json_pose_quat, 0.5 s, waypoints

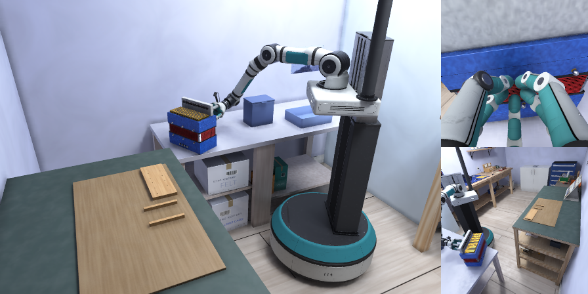R 721 -144 805, 58 79 -21, 29 -44 -85, 16, tips 0 -16 147, 15 -5 147, 10 13 147, -9 13 146, -16 -5 147. Base. Camera 403 1655 1510, 11 -89 -44, -99 -12 -1
{"arm": {"position": [0.721, -0.144, 0.805], "rotation": [0.528, -0.777, 0.044, -0.340], "gripper": 0.016, "thumb": [0.000, -0.016, 0.147], "index": [0.015, -0.005, 0.147], "middle": [0.010, 0.013, 0.147], "ring": [-0.009, 0.013, 0.146], "little": [-0.016, -0.005, 0.147]}, "base": [0.000, 0.000, 0.000]}

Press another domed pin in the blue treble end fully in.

{"arm": {"position": [0.677, -0.107, 0.806], "rotation": [0.531, -0.782, 0.023, -0.327], "thumb": [0.000, -0.017, 0.147], "ring": [-0.010, 0.013, 0.146], "little": [-0.016, -0.005, 0.146]}}
